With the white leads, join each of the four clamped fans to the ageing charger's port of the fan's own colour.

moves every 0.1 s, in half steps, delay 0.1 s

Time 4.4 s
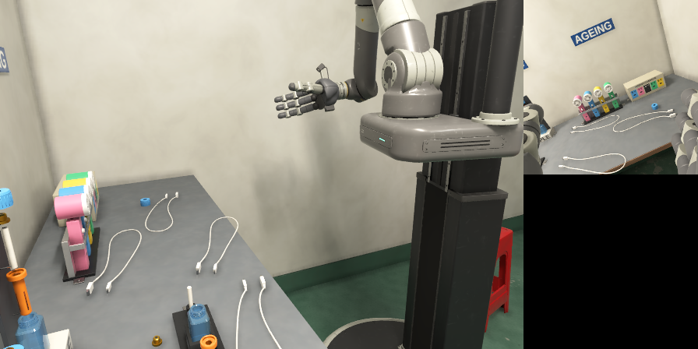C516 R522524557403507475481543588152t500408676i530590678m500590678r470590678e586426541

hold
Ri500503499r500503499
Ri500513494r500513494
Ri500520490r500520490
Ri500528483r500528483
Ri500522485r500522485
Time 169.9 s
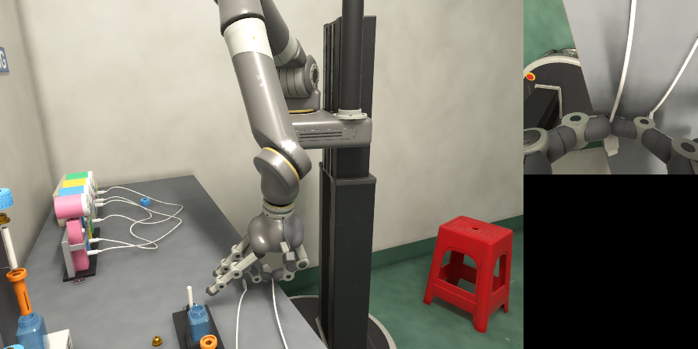C516 R502608421490597521402494482000t500488658i530627655m500508661r470612667e489456453

hold
R479490523503500501500
R458478549
R440470568504496499500
R433468580506492501500e473458551
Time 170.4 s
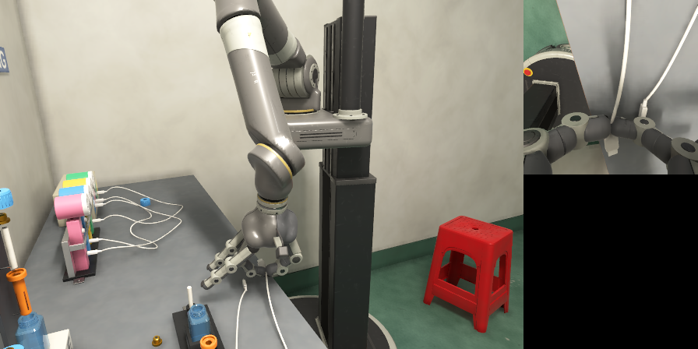C516 R497606426490597522402494482000t500488658i530627655m500508661r470612667e487453456

R431470581506488501500e481458551
R433472580506482501500
R429474582506476501500
R426476584506474501500
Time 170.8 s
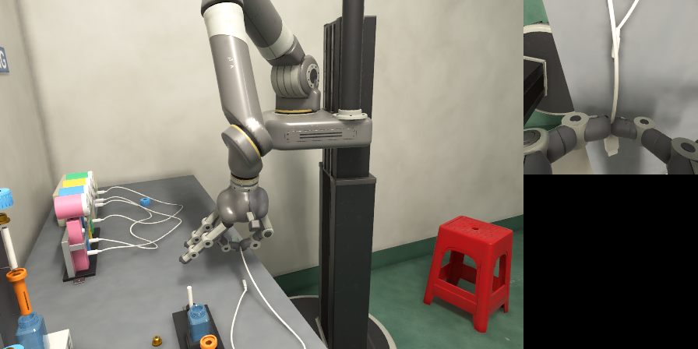C516 R480599445486596524405494470000t500488658i530627655m500508661r470613667e480442472

R428476583505470504500
R429478582504468502500
R431480581504466502500
R429482582504466502500
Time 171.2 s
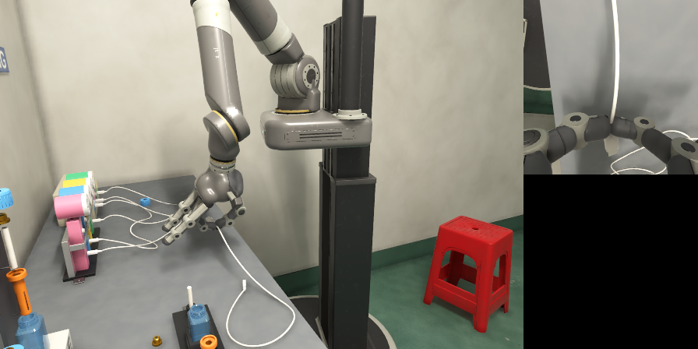C516 R464594464479595523415494448000t500488658i530627655m500508661r470613667e476434485

R428484583501464502500e497472554
R428486583501462502500e497474557
R429486585501460502500
R424488585501460502500
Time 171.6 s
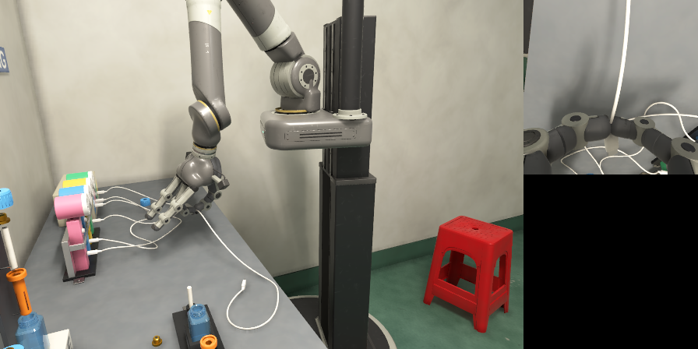C516 R448590482473595516434494425000t500488658i530627655m500508661r470613667e474429498

R426488584501460502500
R428490583500460500500
R426492584500460500500
R423494586500460500500
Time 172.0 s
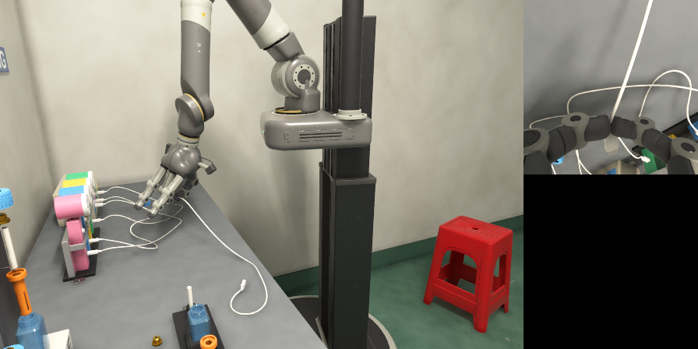C516 R431588500469595507460494409000t500488658i530627655m500508661r470613667e471427514

R422496585497460499500
R423498584494462499500
R427500581494464499500
R428502580494466499500
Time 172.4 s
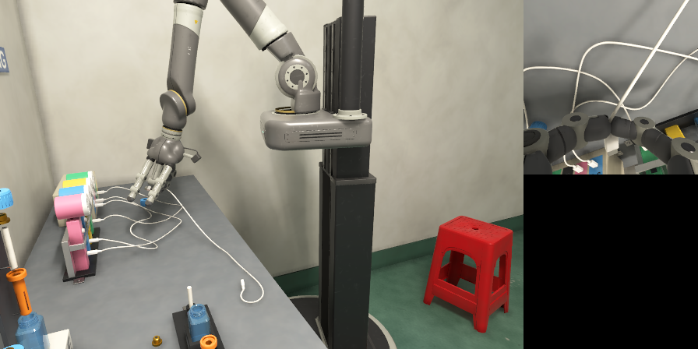C516 R414588519470595496489492401000t500488658i530627655m500508661r470613667e466429534

R427504581492468498500
R423506584488468496500e479540595
R422510585487470494500e473548582
R422512582487472494500e468558571
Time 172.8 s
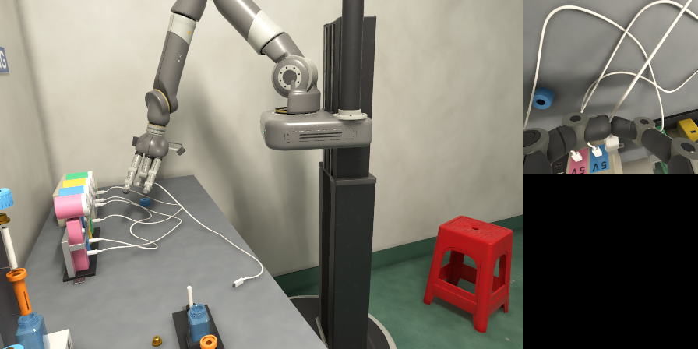C516 R397589537476595482514485402000t500489658i530627655m500508661r470613667e461438553

R423516584488476493500
R424518585488478493500
R427520581490482492500
R429522575492488491500
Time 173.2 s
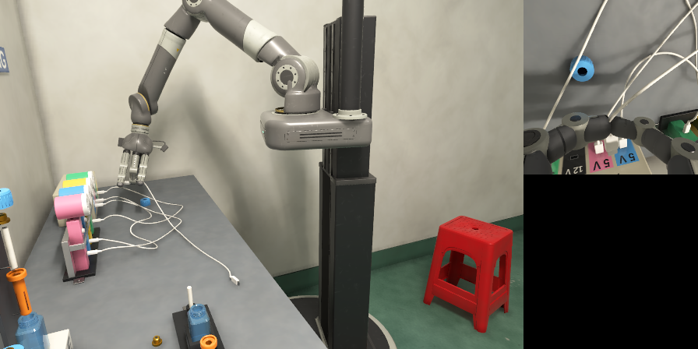C516 R381593555486594470531475408000t500489658i530627655m500508661r470613667e452454566

R432524568493492493500
R437526565496496493500
R442526562497498495500
R445526555499498496500
